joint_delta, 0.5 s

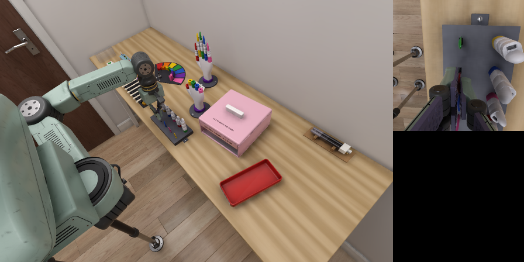R joints -102 103 84 114 75 95 77, 525 304 851, -8 0 -100, 100 1 -8, 2. Torso joints 583. Base. Camera 360 -337 1495, 28 55 -79, 78 -61 -15

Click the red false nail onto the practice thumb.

R587568460491404501246498 B500500500
